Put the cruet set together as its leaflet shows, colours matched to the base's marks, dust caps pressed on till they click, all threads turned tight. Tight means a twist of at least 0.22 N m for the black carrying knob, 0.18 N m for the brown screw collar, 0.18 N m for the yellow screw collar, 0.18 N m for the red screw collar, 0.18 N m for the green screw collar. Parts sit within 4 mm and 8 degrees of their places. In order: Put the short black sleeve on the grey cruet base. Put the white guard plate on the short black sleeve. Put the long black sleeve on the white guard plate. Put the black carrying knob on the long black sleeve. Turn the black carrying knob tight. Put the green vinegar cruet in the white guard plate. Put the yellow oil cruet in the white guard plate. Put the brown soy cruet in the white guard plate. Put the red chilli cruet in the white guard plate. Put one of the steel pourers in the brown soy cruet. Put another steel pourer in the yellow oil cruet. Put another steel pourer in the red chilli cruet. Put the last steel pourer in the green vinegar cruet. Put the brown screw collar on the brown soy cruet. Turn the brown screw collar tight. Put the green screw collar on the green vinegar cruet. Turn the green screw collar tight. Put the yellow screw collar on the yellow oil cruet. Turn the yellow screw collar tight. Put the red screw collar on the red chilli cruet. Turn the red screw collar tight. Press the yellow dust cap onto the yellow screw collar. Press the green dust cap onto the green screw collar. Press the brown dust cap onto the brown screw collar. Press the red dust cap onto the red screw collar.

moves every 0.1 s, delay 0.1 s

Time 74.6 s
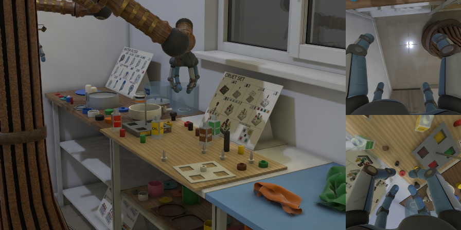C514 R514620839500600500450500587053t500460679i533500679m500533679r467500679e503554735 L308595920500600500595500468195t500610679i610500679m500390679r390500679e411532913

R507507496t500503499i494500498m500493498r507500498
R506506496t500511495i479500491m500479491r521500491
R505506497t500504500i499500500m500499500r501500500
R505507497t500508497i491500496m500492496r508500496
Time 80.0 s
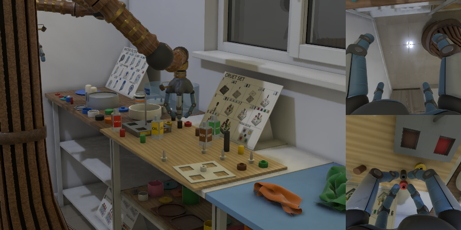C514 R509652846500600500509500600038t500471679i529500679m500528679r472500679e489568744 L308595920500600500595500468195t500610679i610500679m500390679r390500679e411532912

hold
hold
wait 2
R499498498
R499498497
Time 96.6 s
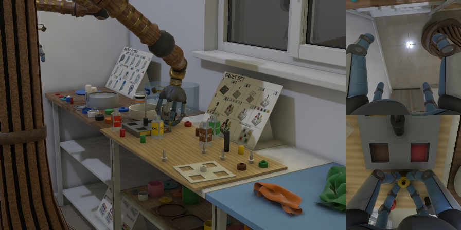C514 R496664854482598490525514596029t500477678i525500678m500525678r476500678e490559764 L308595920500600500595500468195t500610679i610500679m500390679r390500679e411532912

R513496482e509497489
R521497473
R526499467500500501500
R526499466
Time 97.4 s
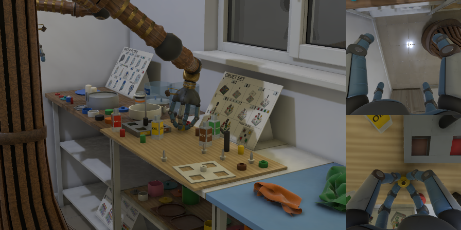C514 R512663834482598490525514596029t500477678i525500678m500525678r476500678e497559746 L308595920500600500595500468195t500610679i610500679m500390679r390500679e411532912

R502503496
hold
hold
hold
Rt500504499i495500498m500495498r506500498
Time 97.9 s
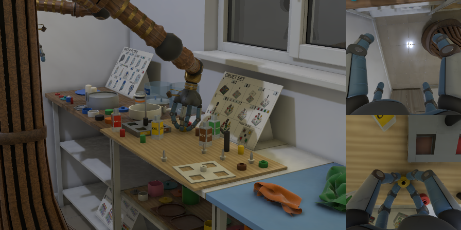C514 R514664832482598490525515596029t500477678i525500678m500525678r476500678e497559745 L308595920500600500595500468195t500610679i610500679m500390679r390500679e411532912

Rt500499500i499500500m500499500r501500500
Ri501500500m500501500r499500500
Rt500499500i501500500m500502500r498500500
Rt500498499i502500499m500502499r498500499
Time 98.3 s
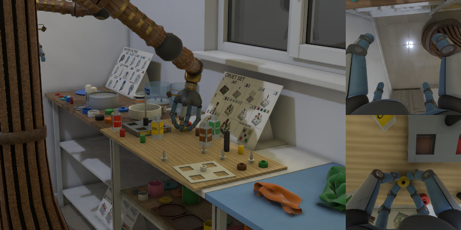C514 R514664832482598490525515596032t500475679i526500679m500527678r474500679e497559745 L308595920500600500595500468195t500610679i610500679m500390679r390500679e411532912

R500500498t500497499i503500499m500503499r497500499
Rt500493500i506500500m500506500r494500500
Rm500505501
Ri504500501
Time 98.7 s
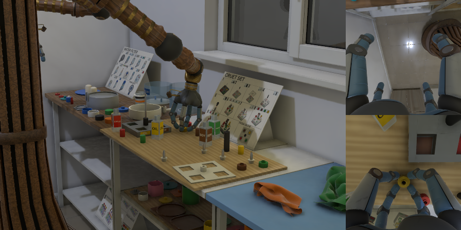C514 R514664832482598490525515596042t500470678i530500678m500531678r470500678e497559745 L308595920500600500595500468195t500610679i610500679m500390679r390500679e411532912

Rr497500501
Rt500499500m500502501r497500501
hold
R499500499501500499500r496500501
R499500498502500497500m500502501
R498501497504500493500r497501501
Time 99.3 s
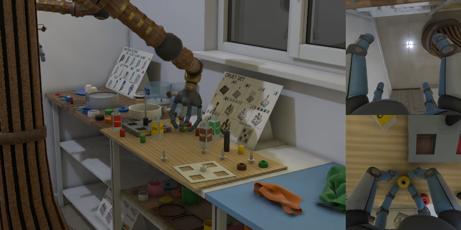C514 R514664832483598490525514596046t500467679i532500679m500532678r468499678e497560745 L308595920500600500595500468195t500610679i610500679m500390679r390500679e411532912

R497501497506500490500m500502501
R497501497506500490500
R497501498504500492500m499502501r498501501
R497500498503500495500m499500500r500500501
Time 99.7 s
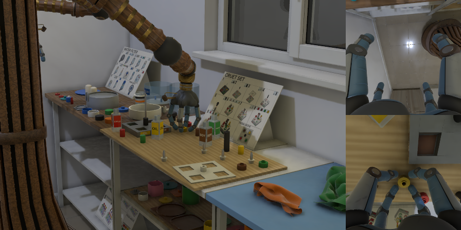C514 R513664832494600497526505596047t500467679i533500679m500533679r466500679e496563736 L308595920500600500595500468195t500610679i610500679m500390679r390500679e411532912

R499500499r501500500
hold
Rr502500499
hold
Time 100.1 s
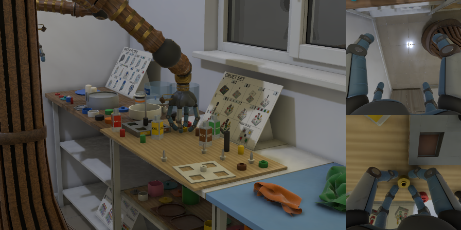C514 R513665832500600500527500596048t500467679i533500679m499534679r466500679e496564733 L308595920500600500595500468195t500610679i610500679m500390679r390500679e411532912

hold
R499491498m501499500
R499480498e507492497
R500468496e511488493
R501461492e511488489
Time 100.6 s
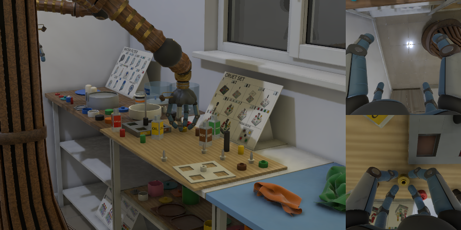C514 R513661832500600500527500596047t500467679i533500679m500533679r467500679e497562732 L308595920500600500595500468195t500610679i610500679m500390679r390500679e411532912

R502462486500500500500e510489484
R502468478e508491478
R503474468e506493470
R505478460
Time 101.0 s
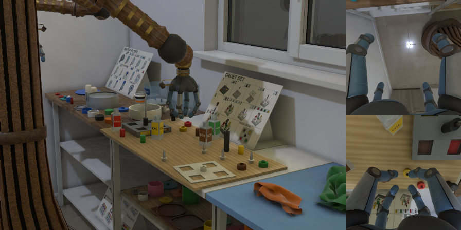C514 R513645826501600501527499596047t500467679i533500679m500533679r467500679e501558723 L308595920500600500595500468195t500610679i610500679m500390679r390500679e411532912

R506484452
R507490447
R507495444e494494453
R507498444e492492453
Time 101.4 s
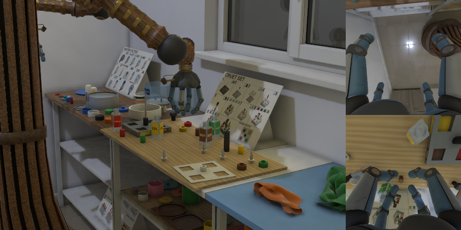C514 R516638807501600501527499596047t500467679i533500679m500533679r467500679e500557703 L308595920500600500595500468195t500610679i610500679m500390679r390500679e411532912

R507499444e489493454
R507500444e487493455
R507500444e485491456
R506500444e484489458
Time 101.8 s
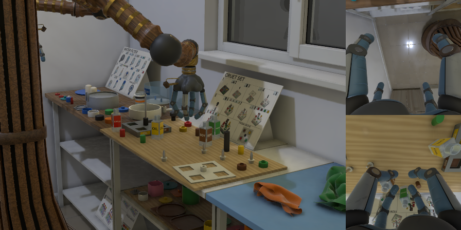C514 R519637782501600501527499596047t500467679i533500679m500533679r467500679e495554681 L308595920500600500595500468195t500610679i610500679m500390679r390500679e411532912

R506500444
R507500445
R507499445
R506499445
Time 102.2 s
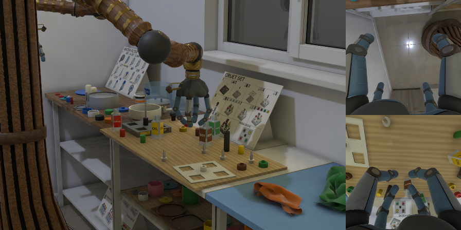C514 R522637758500600501527499596047t500467679i533500679m500533679r467500679e485549661 L308595920500600500595500468195t500610679i610500679m500390679r390500679e411532912

R506499445
R506500445e480482469
R506500445
R506501445
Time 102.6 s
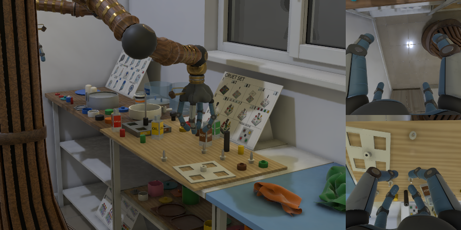C514 R525637737500600501527499596047t500467679i533500679m500533679r467500679e475542645 L308595920500600500595500468195t500610679i610500679m500390679r390500679e411532912

R506504446
R506507447
R505512454
R504516463
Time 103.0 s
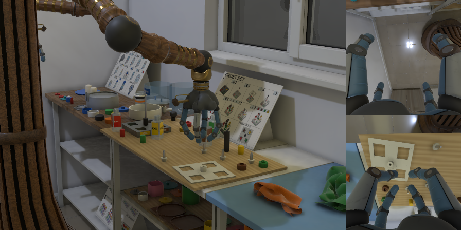C514 R528639710500600501527499596047t500467679i533500679m500533679r467500679e464536634 L308595920500600500595500468195t500610679i610500679m500390679r390500679e411532912

R502517477
R501516490
R500510497
R499504500
